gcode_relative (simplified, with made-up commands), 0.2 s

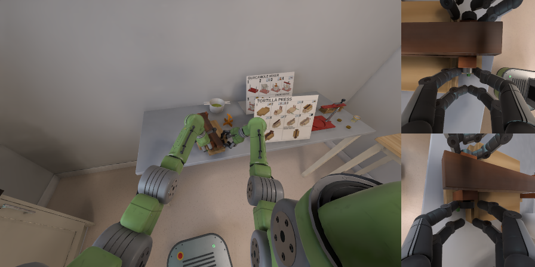R 606 -293 72, 42 36 -83, 87 10 48, 33, tips 18 -24 147, 18 24 146, -18 15 144, -18 -14 143. L 589 -164 69, 10 -30 -95, -99 -12 -7, 18, tips 18 16 146, 18 -18 146, -18 -6 142, -18 6 142. Base. Camera 112 -20 730, 66 -15 -74, -22 -98 0

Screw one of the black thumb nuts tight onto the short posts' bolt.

T1 G91 G1 X-0.3 Y0.3 Z1.2 A1.9 B-16.4 C-0.2 S34.3
T1 M100 (index) 0.0 -1.6 0.7
T1 M100 (middle) 0.0 3.1 1.9
T1 M100 (ring) 0.0 -1.9 1.3
T2 G91 G1 X0.0 Y0.0 Z0.0 A0.0 B0.0 C0.0 S3.8
